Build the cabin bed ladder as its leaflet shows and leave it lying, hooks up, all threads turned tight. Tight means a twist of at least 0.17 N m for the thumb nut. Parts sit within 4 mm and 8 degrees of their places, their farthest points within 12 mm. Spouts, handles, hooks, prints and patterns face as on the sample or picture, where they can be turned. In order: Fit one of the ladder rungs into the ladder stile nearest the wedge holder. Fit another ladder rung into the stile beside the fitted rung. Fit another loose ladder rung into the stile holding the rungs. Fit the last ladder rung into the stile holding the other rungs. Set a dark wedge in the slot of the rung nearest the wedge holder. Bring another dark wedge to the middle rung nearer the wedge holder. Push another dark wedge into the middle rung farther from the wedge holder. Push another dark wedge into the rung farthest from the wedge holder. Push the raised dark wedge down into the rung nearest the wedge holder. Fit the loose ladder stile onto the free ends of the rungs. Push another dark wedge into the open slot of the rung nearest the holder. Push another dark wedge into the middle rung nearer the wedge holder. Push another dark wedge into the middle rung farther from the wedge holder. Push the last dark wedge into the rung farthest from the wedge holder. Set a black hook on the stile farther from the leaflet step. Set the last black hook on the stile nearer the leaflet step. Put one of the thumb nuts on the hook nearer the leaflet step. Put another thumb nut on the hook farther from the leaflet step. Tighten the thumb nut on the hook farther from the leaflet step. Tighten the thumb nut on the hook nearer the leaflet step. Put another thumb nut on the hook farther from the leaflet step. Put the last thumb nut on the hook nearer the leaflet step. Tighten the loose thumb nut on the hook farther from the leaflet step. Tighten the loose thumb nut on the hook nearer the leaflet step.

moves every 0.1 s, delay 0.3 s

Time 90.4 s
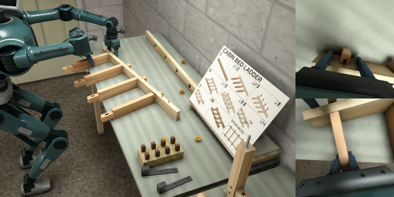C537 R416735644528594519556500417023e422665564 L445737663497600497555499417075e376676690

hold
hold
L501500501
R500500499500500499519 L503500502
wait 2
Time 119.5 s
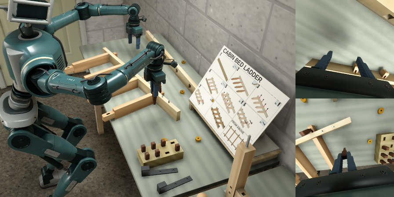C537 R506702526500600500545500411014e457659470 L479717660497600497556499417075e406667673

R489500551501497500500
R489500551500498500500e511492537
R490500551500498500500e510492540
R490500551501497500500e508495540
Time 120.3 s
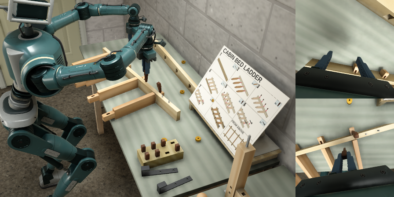C537 R497703569500600500552500415014e467654498 L479717660497600497556499417075e406667673

R492514541
R495519526501499500500
R498520511501499500500
R500513503
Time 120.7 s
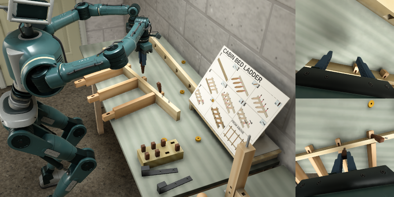C537 R492705590500600499555499417014e468654518 L479717661497600497556499417075e406667673

R499504500
hold
hold
hold
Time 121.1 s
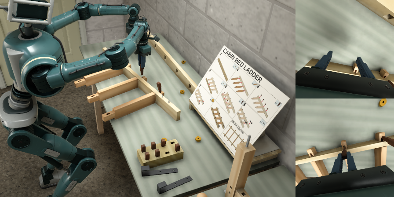C537 R492712595500600500556500417014e468659524 L479717660497600497556499417075e406667673

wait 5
R500501500501500499500
R500503500502500497500
R499504500502500496500e500497493
R499504500503500497500e500496492
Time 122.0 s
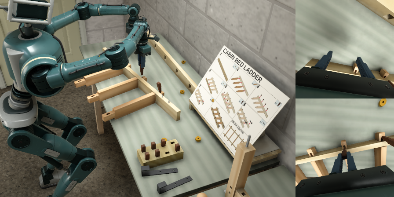C537 R491711595501600500556500417014e468658524 L479717661497600497556499417075e406667673

R499505500503500497500e501499492
R499507500502500497500
R500509500
R500511500 L499500500
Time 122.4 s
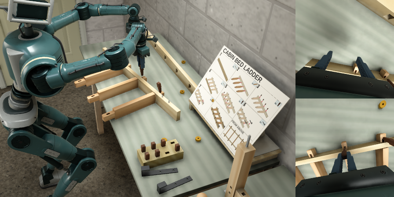C537 R491713595506600504556500417014e468658521 L479717661497600497556499417075e406667673

R500512500
R500512500
R500517500
R500520499
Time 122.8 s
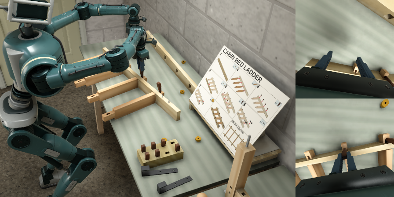C537 R491717595508600506556500417014e469659520 L478717660497600497556499417075e406667673

R500521499
hold
hold
hold
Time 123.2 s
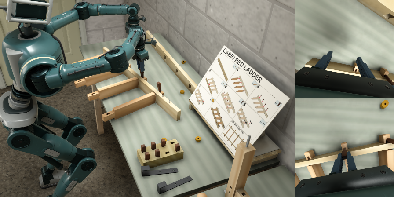C537 R491717595510599507556500417015e469660519 L478716660498600497556499417075e406667673

hold
R501524499
R501529499
R501532499
R501533499
R501533499
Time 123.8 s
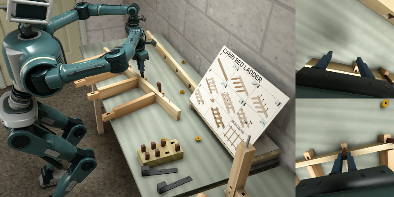C537 R491718595510599507556500417015e469660519 L478716660497600497556499417075e406667673

R500531498
R500530498
R500530498
R500526497
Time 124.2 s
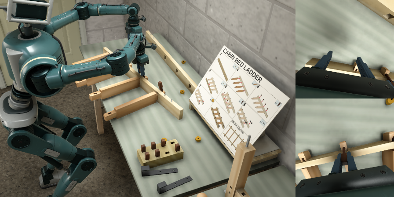C537 R491724595509599507556501417015e470664519 L478716660497600497556499417075e406667673

hold
hold
hold
hold
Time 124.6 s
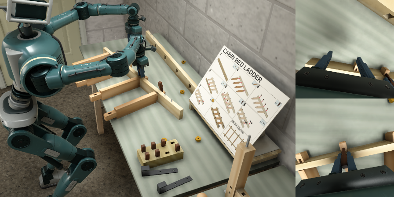C537 R491726595510599507556501417015e470665519 L478716660498600497556499417075e406667673

R500519498
R500513499499500501500e500501501
R500506499
R500501500500500500517
R500500500
hold
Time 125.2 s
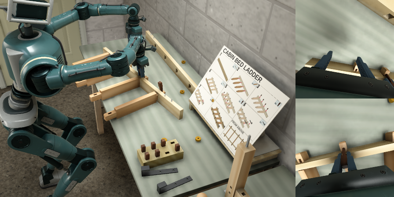C537 R491726595510599507556501417015e470664519 L478716660497600497556499417075e406667673

hold
hold
hold
R500492500
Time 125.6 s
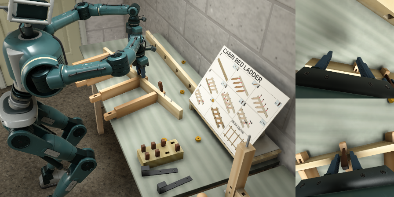C537 R491726595510599507556501417032e470664519 L478716660497600497556499417075e406667673

R501485500
R502487501498500502500
R502495501497500504500
R502499502497500504500
R503500501497500504500
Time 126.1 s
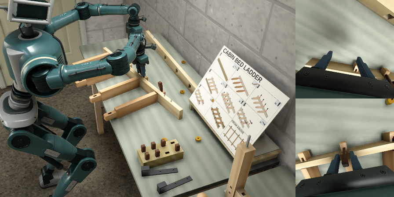C537 R491723595510599507556501417032e469662519 L478716660497600497556499417075e406667673

R502500502497500504500
R501500502498500504500
R501500501
hold
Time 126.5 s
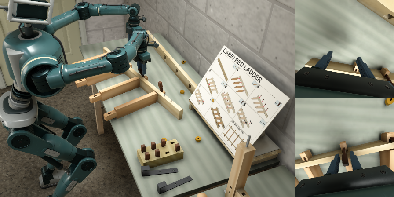C537 R492721596504600503556500417032e469663523 L478716660497600497556499417075e406667673

R500500500499500500500
R500500500499500500468
hold
hold
